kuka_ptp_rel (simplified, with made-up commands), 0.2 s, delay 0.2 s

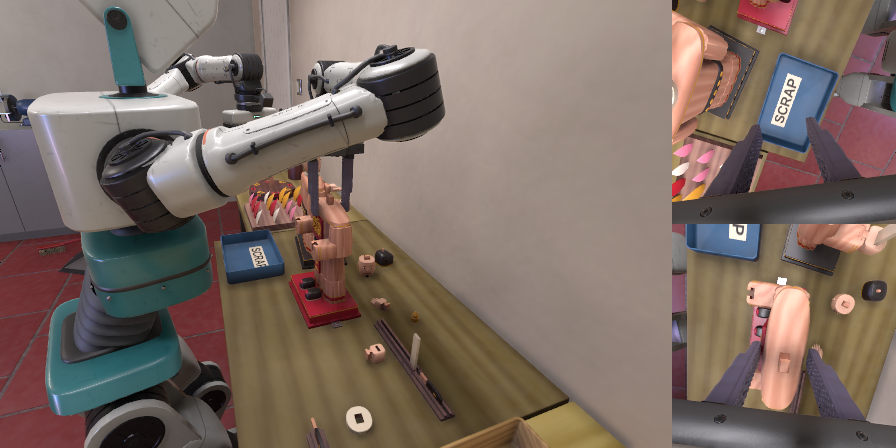R joints 114 34 -96 110 -69 89 -1, 392 -110 240, 1 1 -100, 97 -24 1, 59. L joints 119 44 -94 124 -64 92 4, 328 150 255, 0 0 -100, -97 -24 0, 57. Torso joints 337. Base. Camera -1 -704 518, 52 75 -41, 83 -56 1

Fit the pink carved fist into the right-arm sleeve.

R: PTP_REL {A1 1.78, A2 -0.39, A3 1.70, A4 -1.99, A5 2.28, A6 2.56, A7 -0.79}
L: PTP_REL {A1 -0.48, A2 -0.32, A3 0.61, A4 -0.35, A5 -0.31, A6 -0.71, A7 -1.33}
